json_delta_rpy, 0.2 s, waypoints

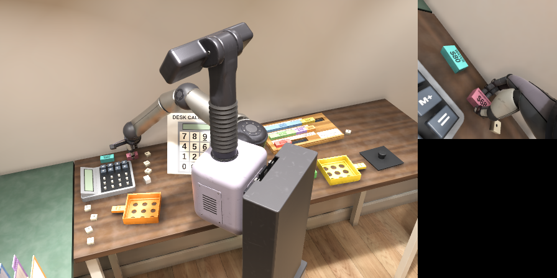R 649 -221 22, 0 0 -100, 80 -60 0, 23, tips 13 20 105, 20 56 105, 5 55 106, -8 34 55. Base. Camera -347 629 995, 47 -66 -59, -84 -55 -5

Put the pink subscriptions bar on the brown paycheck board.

{"arm": {"position": {"x": -0.6, "y": 0.4, "z": -0.6}, "grip": 0.11, "thumb": {"thumb_x": 0.0, "thumb_y": 4.4, "thumb_z": -1.0}, "index": {"index_x": 0.0, "index_y": -1.1, "index_z": -0.5}, "middle": {"middle_x": 0.0, "middle_y": -2.9, "middle_z": -1.6}, "ring": {"ring_x": 0.0, "ring_y": -0.1, "ring_z": -0.3}}, "base": {"forward": 0.0, "left": 0.1, "turn_left": 0.0}}
